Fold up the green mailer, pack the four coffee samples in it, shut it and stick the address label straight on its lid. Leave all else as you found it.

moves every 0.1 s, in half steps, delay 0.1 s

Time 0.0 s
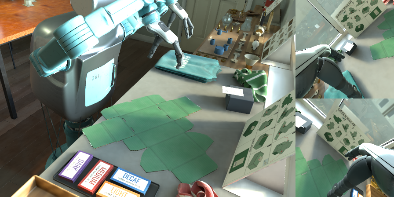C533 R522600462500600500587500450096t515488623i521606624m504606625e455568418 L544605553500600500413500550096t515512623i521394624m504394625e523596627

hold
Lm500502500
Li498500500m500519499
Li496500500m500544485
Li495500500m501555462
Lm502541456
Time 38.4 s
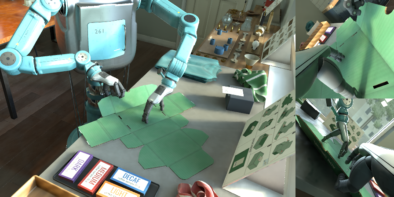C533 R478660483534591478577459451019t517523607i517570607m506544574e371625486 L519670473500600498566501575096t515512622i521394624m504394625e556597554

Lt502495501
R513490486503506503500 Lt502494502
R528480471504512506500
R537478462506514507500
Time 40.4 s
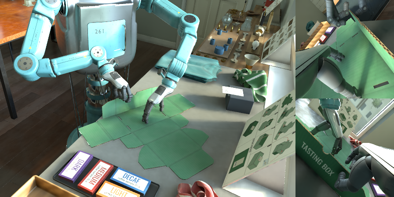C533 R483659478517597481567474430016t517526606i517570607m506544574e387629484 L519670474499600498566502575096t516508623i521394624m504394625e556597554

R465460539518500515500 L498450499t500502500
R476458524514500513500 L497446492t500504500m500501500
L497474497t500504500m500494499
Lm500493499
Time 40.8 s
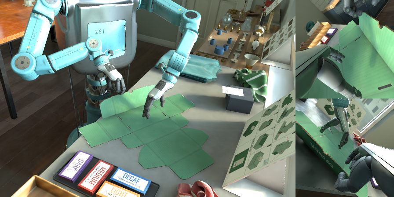C533 R476653485511599489568485428017t517525606i517570607m506544574e388627482 L519663473501600501566499575096t515511623i521394624m504400626e557592554

Lt500501500
hold
hold
R500500500 Li499500500m500502500
L500500500i497500500m499519498
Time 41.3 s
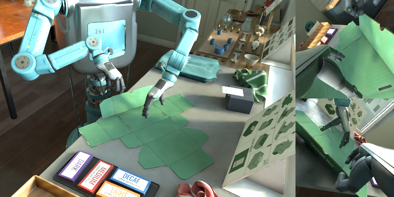C533 R476653485510599490568486428017t517525606i517570607m506544574e388627482 L519663473501600502566498575096t515512623i521394624m504394625e557592553

Li495500500m500547483
Li495500500m502556459
Lm502540454
Lm502516467
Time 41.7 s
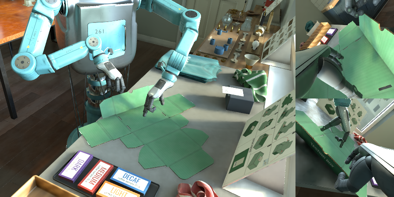C533 R476653485510599490568486428017t517525606i517570607m506544574e388627482 L519663473501600502566498575076t515512623i516394624m505449597e557591553

hold
hold
R468502479497496501500t500501500i500499500 L501492512498490499500t500499501i500502501e513476510
R438502458495492502500 L501484522496480500500t500494501i500508501e524460520
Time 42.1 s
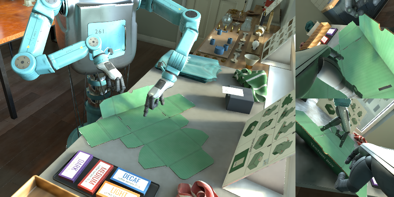C533 R476653485510599490569485429017t517525606i517570607m506544574e388627482 L519663474501600502565498576071t515512623i515396624m506457575e557591553

R429500454495492502500t500505499i501495499m500500499 L500480529496476500500t500488501i500512501
R439500461496494500500t500501500i500498500m500500501 L499482530497476501500t500487501i500512498
R464500477497496501500t500503499i500497499m500500499 L501482531497478501500t500489501i500511491
Rt501509497i502491497m500500498 L501482531497478501500i500512484
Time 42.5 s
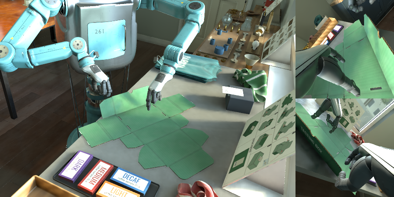C533 R462653476509599486573484433012t517528606i517567607m506543574e368617482 L519658480501600498550501587048t515498626i516413623m506457575e563581559

Rt500499500i500499500m500500501 L499482530496476500500t500498498i500511485
Rt501505499i501494499m500500499 L500484529496476500500t500495493i501510491
Rt500496502i499504502m500500502 L500482529497476501500t500491486i501510497
Rm500500501 L500484529497476501500t500489483i501507499
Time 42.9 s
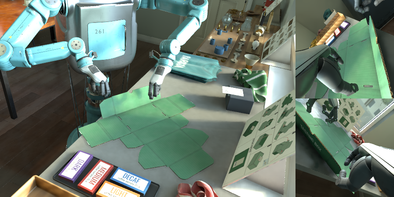C533 R461653476509599486573484433005t518532605i518561606m506543573e368617481 L519654487502600495534504594033t516491619i516427608m506457575e567580566

L499486530496476500500t501490487i501505499
L499488530496478500500t501490494i501505500e513508525
L501488531496478500500t501490498
L500492533496476498500t500496500i500501500m500500499
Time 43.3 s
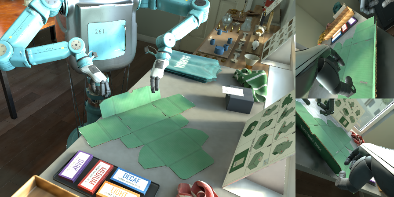C533 R462653476509599486573484433011t518529606i518565607m506543574e368617481 L519651493503600492517507598017t516478607i518434608m506457575e570582572

L499494535498476499500t501494498i501507497m500500497
L500496533497478501500t501501500i500501500m500499500
L500500533496478500500t501497500i500499501m500500501
L500502533496476498500t500498500i500501500m500500501
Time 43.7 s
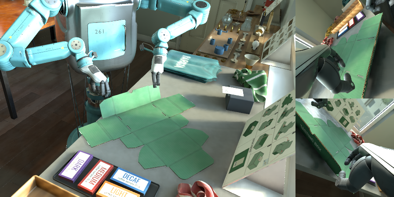C533 R462653476509599486573484433011t518529606i518565607m506543574e368617481 L520650499504599490502510600013t517475606i518437607m506456573e571585575

L499504535496476498500t500491497i501508496m500500497
L499506535496478500500t500499500i499500500m499500500
L500508533496478500500i499496502m500500501
L500508533496476500500e497516501
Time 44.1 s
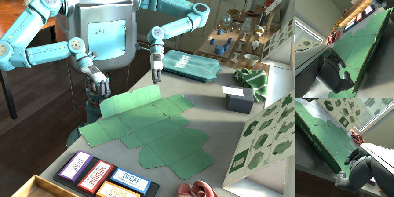C533 R462653476509599486573484433011t518529606i518565607m506543574e368617481 L520651507506599487483513598008t517470606i518437607m506457573e572591579

L500508533496476498500
L500508533498478499500
L499508530498478499500
L498508528498480499500
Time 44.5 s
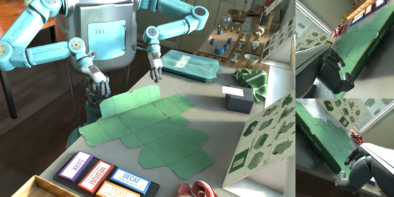C533 R462653476509599486573484433011t518529606i518565607m506543574e368617481 L520652514509599486468516594011t517472606i517435608m506457574e571593579

L499506517498488499500
hold
hold
hold
R503514493490500493500 L504514495492500494500
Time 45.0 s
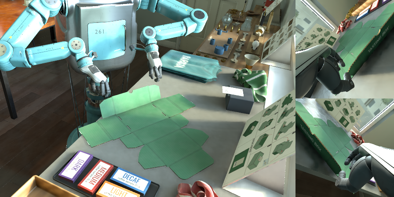C533 R462653476509599486573484433011t518529606i518565607m506543574e368617481 L520653517510598486461517591011t517472606i517434608m506457574e570597578

R508528488482500485500 L507528490483500488500
R508536488481500485500 L508534488480502486500
R509534489481500485500 L508534488482502487500
R509532491485500489500 L509532489487500490500e490522498
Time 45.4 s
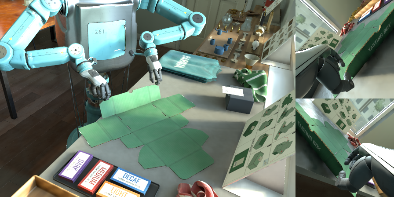C533 R463658473517596477571472435011t518529606i518565607m506543574e365620485 L521658515516596477463528589011t517472606i517434608m506457574e569601579

R507528490492500494500 L507528490490500493500e493514497
R503518493 L505518494
R501508498498500499500
hold
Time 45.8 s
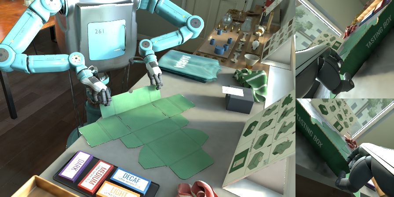C533 R465664471522593470569463438011t518529606i518565607m506543574e365623488 L523664512522593469465537586011t517472606i517434608m506457574e567605579

R500500500t500503500i500498500 Lt500497500i500503500
Rt500505500i500495500 Lt500495500i501505500
Li501505500
Ri501495500 Li501505500
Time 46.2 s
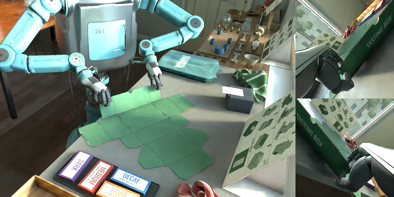C533 R465664471522593469569463438006t518532606i518563608m506543574e365623488 L523664512521593469465536586006t517469606i518438608m506457574e567605579

Ri501495500 Lt500498500i500505500
Rt500501500i501495500 Li500505500
Rt500502500i500495500 Lt500498500i500506500
Rt500503500i500495500 Lt500497500i501506499
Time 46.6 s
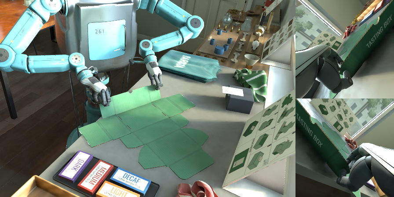C533 R465664471522593469569463438001t518534606i519557608m506543574e365623488 L523664512521593469465536586001t517466606i518443608m506457574e567605579

Rt500503500i500495500 Lt500497500i501505499
Rt500503500 Lt500497500
Rt500499500i500499500 Lt500500499
Rt500502498i501497498m500500499 Lt501497497i501505497m500500498
Rt500506496i501494496m500500497 Lt501493496i501508495m500500497
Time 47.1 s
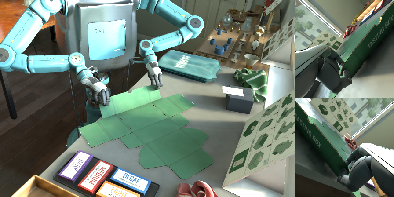C533 R465663471522593469569463438000t518536607i519553608m506543574e365623488 L523664512521593469465537586000t518464607i519447609m506457574e567605579

Rt501508495i502493495 Lt501492496m500500497
Rm500500497 Lt501491496i502508495m500500497
Rt501508496i501492495m500500497 Lm500500497
Rm500500497 Lm500500497
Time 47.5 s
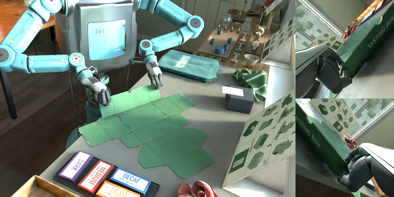C533 R465663471522593469569463438000t519537606i522553608m506543571e365623488 L523663512522593469465537586000t518464606i519448608m507456570e567605579

Rm500500497 Lm500500497
Rm500500497
R503502503499496502500 L499500497503502499500m500500497
R507500499498484505500m500500497 L503498493504516495500
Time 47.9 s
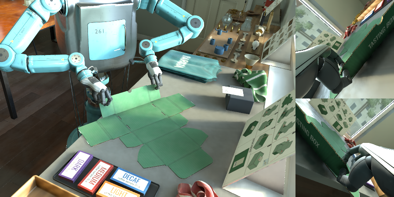C533 R465663471522592469569463438000t520536606i524552608m506543567e365623488 L523663512522593469465537586000t518463606i519448608m507456567e568605579

R513498495495470511500 L505496489507530490500m500500497
R516498494492462512500e500464471 L508496486509538489500
R516498494492460514500m500501498 L510496487509540489500
R516498494492462514500 L510496487510538487500t500492496m500499499e517452512
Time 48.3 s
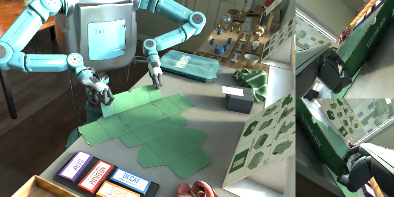C533 R467662469522592468582465456000t519536606i524552608m506543565e364616483 L525662510521593469487534593000t518464606i519448608m507456564e571597582

R516498494492460514500 L511496485510538487500e513450506
R520498494491454516500 L511494481508544486500e510450507
R527496495489448515500 L511494476507552484500e508450506
R531496494489446515500 L510492474509554484500e506458505
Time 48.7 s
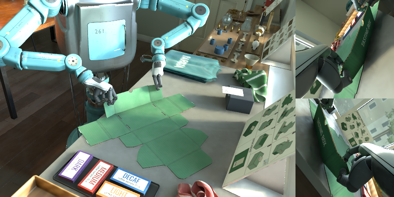C533 R471660468522592469595472485000t519535606i524552608m506544563e366608477 L526661507521592468520528594000t519464606i519448608m507455563e573587583

R531496494487446514500 L505492474509554484500
R533496500489448510500t501509496i497491494m500501499 L501492474506552487500
R534494502491452509500 L496492474505550489500
R533494504491454509500 L494492475505548489500
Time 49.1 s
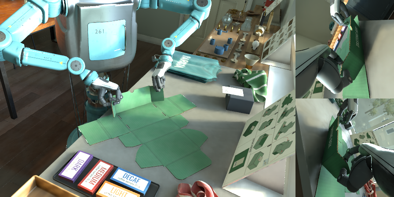C533 R477659467526592470596480520000t518536606i523552607m506545563e373600471 L527659502519592466553520582000t519464606i519448608m507455563e574580582

R533494504492454507500 L492494474505546489500
R531496510493458506500t503508496i500493496 L488496479504544491500
R530498511495462506500 L485498484504540495500
R530500516498462505500 L482502485503538497500
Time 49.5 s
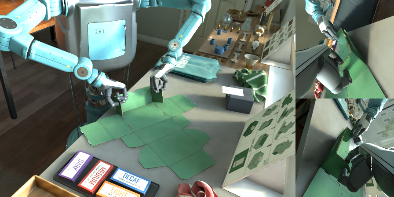C533 R485658469530592474583488554000t518537606i520551607m506545562e388585464 L524658496513592463581512557000t518463606i519449608m507455563e569569570

R530500520498460504500i502494496 L480502486503540497500
R523506530500456504500 L470506489503544497500
R520508538503454503500 L461510493504546502500e478510461
R515512540507460499500i498492494 L462514502503540508500
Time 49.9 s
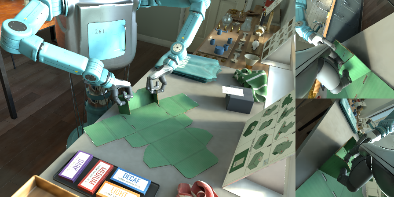C533 R490659473533593482567491574000t519537606i524550607m506545562e394590464 L520659494504593462594509534000t517463605i519449608m507455563e565567564

R508512530510474493500 L471514506501526512500
R501502503503502497500 L495506502498496504500
R497494479495528502500t506510496i501492494 L520494494498470495500
R493492473492538503500e482454492 L528492495499462493500
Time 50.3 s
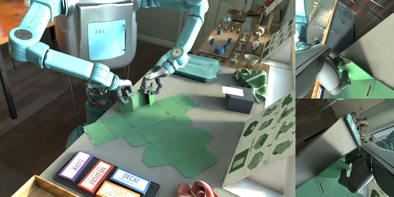C533 R492660478537593491553487584000t516536606i519552609m506545562e397596465 L514660494494593463598513517000t515464605i519448608m507455563e563570561

R488492477494536499500 L526494501500464496500
R488492479496534500500i498492494 L523494504499466497500
R488494479498534499500 L523494504499466497500
R482496481501536498500e483468499 L524496509497464501500
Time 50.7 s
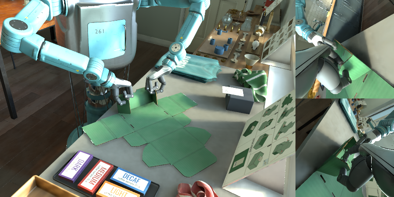C533 R489659472531592477575492565000t519537606i521551607m506545562e393584464 L521659494509593463589509545000t517463606i519449608m507455563e566566566

R477498483504538495500t502507496i501494496e461506504 L526500514496462505500t502493497
R482498487504528495500t501503498i501497498 L521500512497470503500t501497499i501503498
R491498491t499500500i501500500 Lt500501500i500499500
Rt499499500i500501500 L502500501
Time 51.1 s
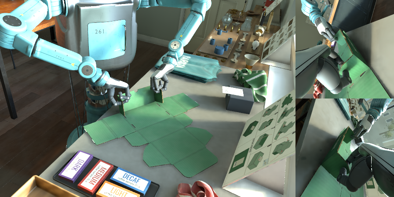C533 R485658469528592472587488547000t520537606i520551607m506545562e387586464 L526658496516592465576511563000t517463606i520449608m507455563e569569572

R501500498500502500500t500498500i500502500 Lt499503500i499498500
Rt500497500i500503500 Lt499503500i499498500
Rt500496500i500504500 Lt499505500i499496500
Rt499494501i499508500m500499505 Lt500505501i499491500m500499503
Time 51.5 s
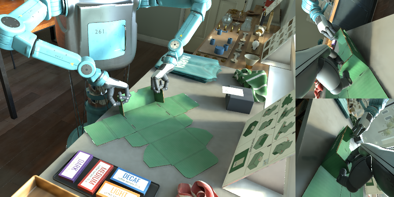C533 R485658468527592472588488546000t519534606i520553607m506545562e387586464 L526658496516592464576511564000t517466606i519447608m507455563e569569572

Rm500499506 Lm500501504
Rt499499500i499505500m500500506 Lt501502500m500500506
Rt499502499i499502500m500500506 Lt501501500m500500506
Rm500500505 Lm499500506e504506506
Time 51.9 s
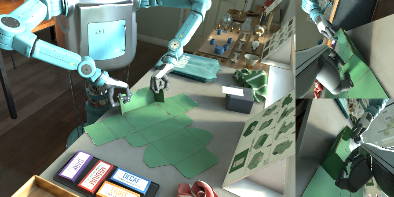C533 R485658468527592472588488546008t518530607i519561607m506545568e387586464 L526658496516592465576511564008t517471606i518438608m507456568e569569572

Rt499502500m500499505 Lm499501505
Rt500501500 Lm500500502e505518509
L498500499m500500502e509522515
Le510524518
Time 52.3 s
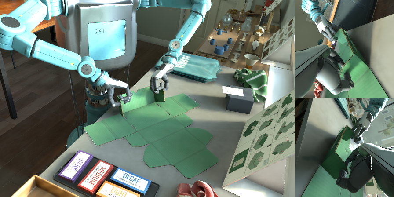C533 R485658468527592472588488546006t517532606i518562608m506544574e387586464 L526658496516592465576511564008t517471606i518438608m506456573e570571573

Le507526514
R500500500 Le508522517
L501500498499500502500e506528516
Le507532519
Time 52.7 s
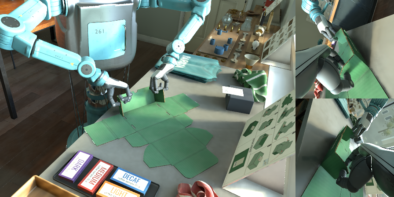C533 R485658468527592472588488547006t518532606i518562608m506543574e387586464 L526658496516592465576511564009t517471606i518438608m506456574e572577577

Le506536520
Le505540522
Le504540524
Le501546522
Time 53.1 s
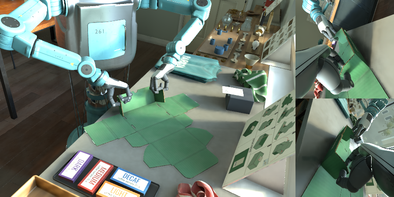C533 R485658468527592472588488547006t518532606i518562608m506543574e387586464 L526658496515592465576512564009t517471606i518438608m506456574e573585582

L498500499e499554526
Le497554525
R499496502502500501500 L499496502502500501500e495542520
R494478508510500507500 L496478509510500507500e500508509
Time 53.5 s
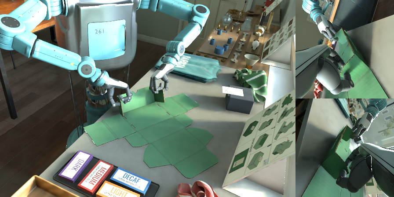C533 R485658468527592472588488547006t518532606i518562608m506543574e387586464 L526658496515592465576512564009t517471606i518438608m506456574e573594586

R489462515518500513500 L491462516518500513500
R487456518524500515500 L488454517522500514500
R489458519522500514500 L488458517522500514500t500499500
R492474512514500508500 L491474509t500498500
